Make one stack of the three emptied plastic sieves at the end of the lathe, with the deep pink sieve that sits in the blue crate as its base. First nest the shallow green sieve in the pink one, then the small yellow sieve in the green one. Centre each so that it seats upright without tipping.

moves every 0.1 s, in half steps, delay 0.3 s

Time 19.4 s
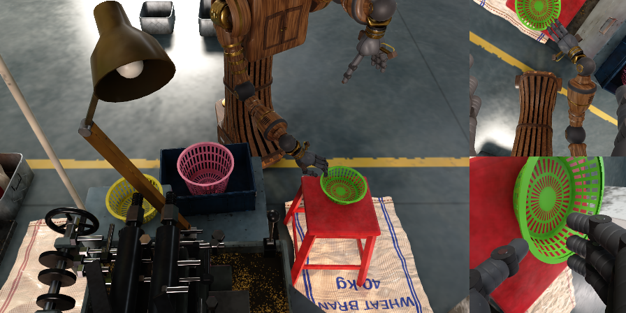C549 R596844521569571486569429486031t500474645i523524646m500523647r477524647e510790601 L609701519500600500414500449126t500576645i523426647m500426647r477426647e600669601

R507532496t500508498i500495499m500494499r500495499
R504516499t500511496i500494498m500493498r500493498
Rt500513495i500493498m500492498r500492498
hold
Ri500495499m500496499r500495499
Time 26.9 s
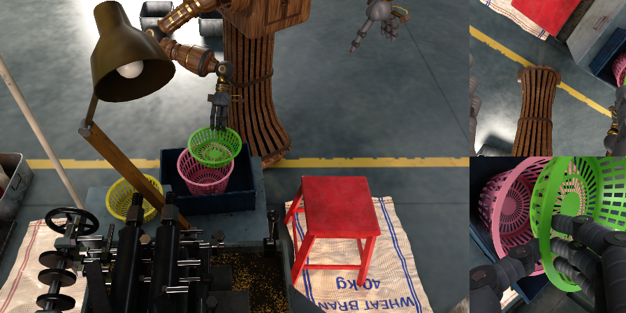C549 R480781531487571431488430430000t500490643i523512645m500508645r477512646e414722612 L608671519500600500414500449126t500576645i523426647m500426647r477426647e600639600

hold
hold
hold
hold
R502500499
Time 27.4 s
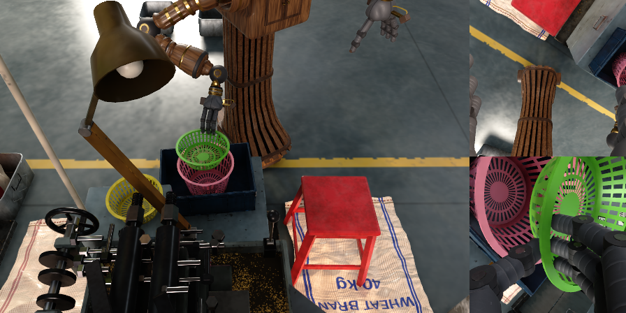C549 R473783530483569430484428433000t500490643i523512646m500508645r477512646e410714607 L608671519500600500414500449126t500576645i523426647m500426647r477426647e600639600

R501500498
hold
hold
hold
L499500496
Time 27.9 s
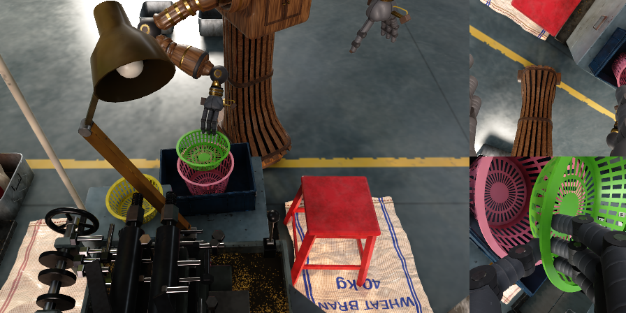C549 R473783530483569430484428432000t500490643i523512646m500508645r477512646e411715607 L609671519500600500414500449126t500576645i523426647m500426647r477426647e600639601

R499508498506500498500
R501524498517500495500
R501534496527500494500
R501538496531500493500
R503538495531500493500
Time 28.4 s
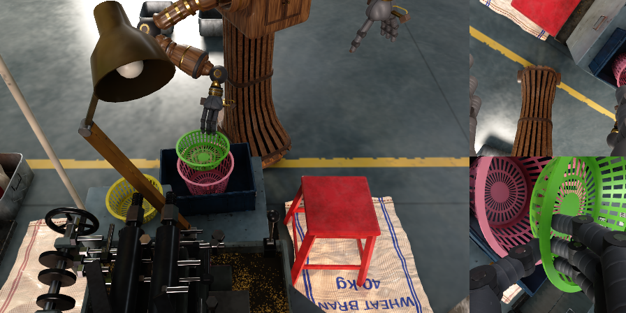C549 R473784530483570430484428432000t500490643i523512646m500508645r477512646e410714606 L608671519500600500414500449126t500576645i523426647m500426647r477426647e600641600

R503538495531500493500
R501534496525500493500t500505498i500496499m500498500r500496499
R501528498515500495500t500501500i500499500m500499500r500499500
R502518499508500498500t500498500i500501500m500502500r500501500
R500508500504500499500t500497500i500503500m500503500r500503500
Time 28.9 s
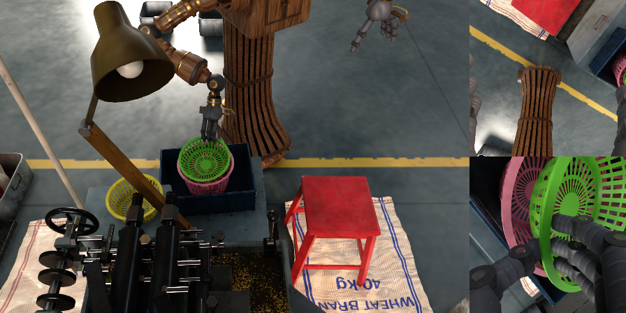C549 R473795529489588453480452415000t500490643i523512646m500508645r477512646e412714599 L608670519500600500414500449126t500576645i523426647m500426647r477426647e600639600

Rm500503500
Rt500498500
hold
Rt500499500
Rt500499500
